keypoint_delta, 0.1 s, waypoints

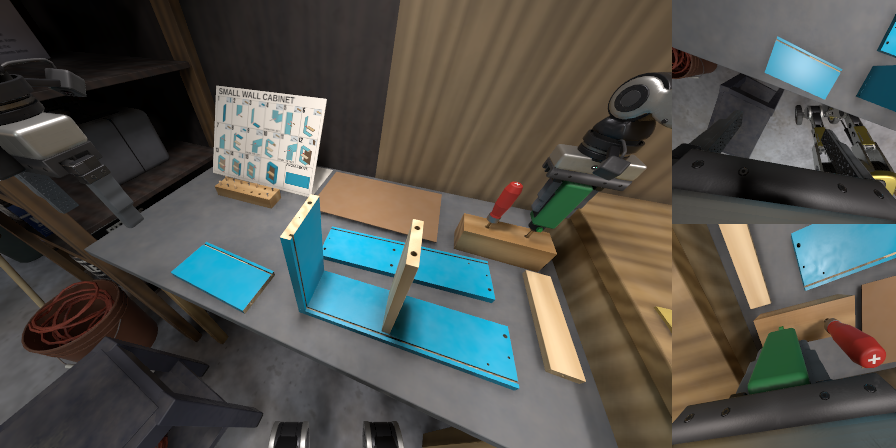R 454 303 360, 0 100 0, -92 0 40, 42. L -330 200 235, 1 100 1, 97 0 -25, 110. Base. Head 0 44. Camera 462, 0 70 72, 100 0 0

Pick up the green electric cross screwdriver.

R499473499493499506511500498 L499500501502499499501501496 B500500500 E500498
